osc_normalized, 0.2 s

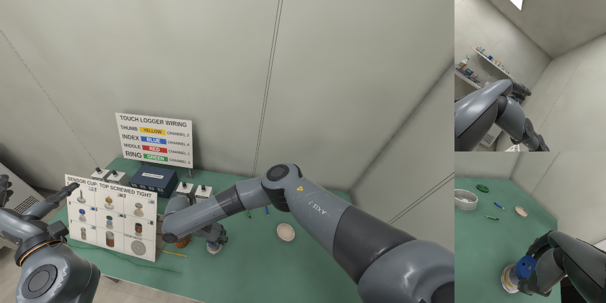R 418 5 88, 0 -2 -100, -34 -94 2, 45, tips 17 13 124, 26 75 125, 6 75 125, -14 43 56. L 429 387 469, 99 12 -3, 10 -92 -38, 96, tips 17 13 122, 29 -106 123, 6 -107 125, -18 -107 121. Base. Camera 134 -11 777, 75 -10 -65, -13 -99 0

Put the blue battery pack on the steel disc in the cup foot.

[0.001, -0.001, -0.030, 0.000, 0.000, 0.000, 0.38, 0.000, 0.000, 0.000, 0.000, 0.000, 0.000, 0.000, 0.000, 0.000, 0.000, 0.000, 0.000, 0.000, 0.000, 0.000, 0.000, 0.000, 0.000, -1.00, 0.000, 0.000, 0.000, 0.000, 0.000, 0.000, 0.000, 0.000, 0.000, 0.000, 0.000, 0.000, 0.000, 0.000, 0.000]
